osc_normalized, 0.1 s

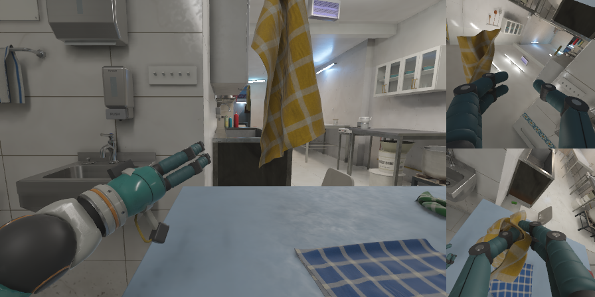R 619 -126 1382, 82 -4 -57, 26 -87 42, 0, tips 0 -9 146, 12 4 148, -12 6 147. L 586 59 1032, 79 -55 26, 61 71 -34, 38, tips 0 28 146, 12 -27 147, -12 -27 146. Base. Head 0 9. Camera 201 0 1106, 99 0 -15, 0 -100 0

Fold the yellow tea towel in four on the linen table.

[0.000, 0.000, 0.000, 0.000, 0.000, 0.000, 0.99, 0.000, 0.000, 0.000, 0.000, 0.000, 0.000, 0.000, 0.000, 0.000, -0.042, -0.042, -0.033, 0.054, -0.066, -0.055, 0.43, 0.000, 0.000, 0.000, 0.000, 0.000, 0.000, 0.000, 0.008, 0.000, 0.000, 0.000, 0.000, 0.000, 0.000]
